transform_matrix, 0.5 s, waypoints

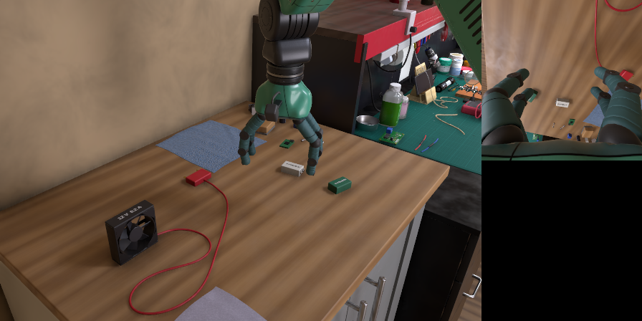R 544 -265 115, 0 0 -100, 92 39 0, 102, tips 18 -59 147, 18 59 147, -18 59 147, -18 -58 147. Camera 167 296 499, 56 -66 -50, -76 -65 1
matrix: -0.393 0.920 0.000 0.544 0.920 0.393 -0.004 -0.265 -0.004 -0.002 -1.000 0.115; gripper: 0.102; thumb: 0.018 -0.059 0.147; index: 0.018 0.059 0.147; middle: -0.018 0.059 0.147; ring: -0.018 -0.058 0.147

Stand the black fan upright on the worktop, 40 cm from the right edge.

matrix: -0.844 0.536 0.000 0.594 0.536 0.844 -0.008 -0.134 -0.004 -0.007 -1.000 0.113; ring: -0.018 -0.059 0.146
